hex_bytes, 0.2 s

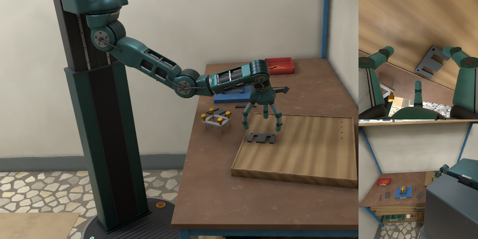R 250 700 1414, 0 100 0, -33 0 -95, 116, tips 0 -67 152, 58 33 152, -58 33 152. Base. Camera 774, -4 42 91, 99 10 0

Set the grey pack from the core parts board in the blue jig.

7FD7F18C780080080035E800800800800800800800800800800800800
